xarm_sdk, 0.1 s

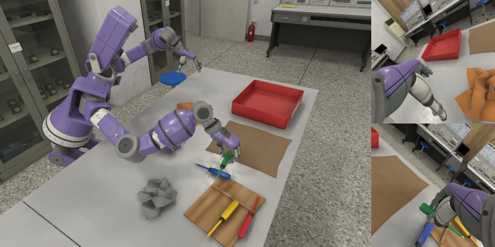R 636 -450 892, -1 0 -100, 88 -47 -1, 17, tips 16 30 124, 20 63 125, 4 62 125, -12 60 122. L 552 139 1002, 0 0 -100, -100 0 0, 96, tips 15 12 123, 21 -106 124, 4 -106 125, -12 -107 122. Base. Camera 431 -1110 1543, 6 81 -59, 99 -10 -4
right.set_servo_cartesian([636.3, -450.3, 892.3, -179.6, 0.0, 62.3])
right.set_gripper_position(151)
right.move_thumb(15.7, 30.0, 123.9)
right.move_index(20.5, 62.5, 125.1)
right.move_middle(4.2, 61.7, 125.3)
right.move_ring(-12.3, 59.6, 121.9)
left.set_servo_cartesian([551.8, 139.0, 1002.0, 179.9, 0.0, -90.0])
left.set_gripper_position(850)
left.move_thumb(15.1, 12.0, 123.1)
left.move_index(21.1, -105.7, 124.2)
left.move_middle(4.0, -106.2, 125.3)
left.move_ring(-12.5, -106.9, 121.5)
base.move(0.0, 0.0, 0.0)

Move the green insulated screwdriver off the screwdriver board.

right.set_servo_cartesian([635.6, -450.4, 893.0, -180.1, -0.2, 62.3])
right.set_gripper_position(20)
right.move_thumb(15.0, 50.0, 116.9)
right.move_index(20.1, 50.4, 121.0)
right.move_middle(3.9, 56.3, 123.1)
right.move_ring(-12.6, 57.3, 121.2)
left.set_servo_cartesian([551.1, 139.0, 1002.4, 180.0, 0.0, -90.0])
base.move(-6.3, -3.6, 6.4)
